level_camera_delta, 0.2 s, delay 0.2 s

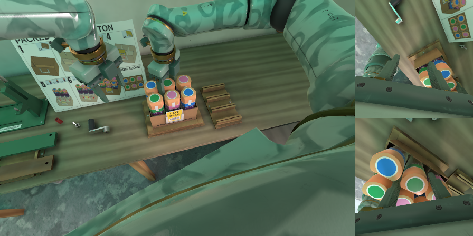R -37 426 371, 2 100 -2, 50 0 86, 61. L -192 357 291, 0 100 0, 51 0 86, 61. Base. Camera 584, 0 88 48, 100 0 0

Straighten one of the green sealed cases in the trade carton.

R501499500500500500488 L500500500
